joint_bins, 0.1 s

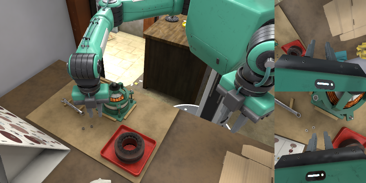R joints 90 5 -90 65 91 -90 -8, 673 49 913, -1 0 -100, -93 37 1, 21. L joints 110 75 -86 127 109 -106 55, 406 352 1061, -1 0 -100, 0 100 0, 30. Torso joints 563. Base. Camera 754 502 1446, -35 -63 -69, -89 46 2

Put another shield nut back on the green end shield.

123 129 128 125 124 131 103 48 127 128 127 129 127 129 128 69 130 128 128 128
